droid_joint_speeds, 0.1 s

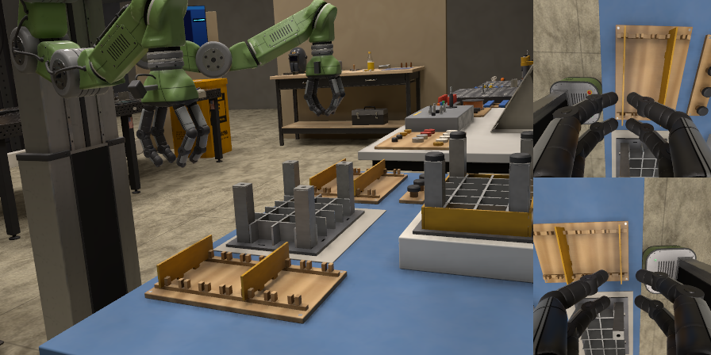R joints 18 -29 88 56 114 155 -83, 433 -303 220, 0 0 -100, -100 1 0, 32, tips 19 -24 146, 18 24 146, -18 23 147, -18 -24 147. L joints 28 -19 84 49 116 152 -92, 437 397 216, 0 0 -100, 100 -1 0, 10, tips 19 13 147, 18 -13 146, -18 -12 146, -18 13 147. Torso joints 808. Base. Camera 1027 -1104 385, -45 87 -21, 89 45 -7

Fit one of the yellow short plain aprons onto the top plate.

[-0.07, -0.14, 0.10, 0.08, -0.06, 0.04, 0.02, 0.75, 0.000, 0.000, 0.000, 0.000, 0.000, 0.000, 0.000, 0.000, 0.000, 0.000, 0.000, 0.000, 0.09, -0.01, -0.01, 0.01, 0.05, -0.02, -0.06, 0.92, 0.000, 0.000, 0.000, 0.000, 0.000, 0.000, 0.000, 0.000, 0.000, 0.000, 0.000, 0.000, 0.000, 0.002, -0.004, 0.00]
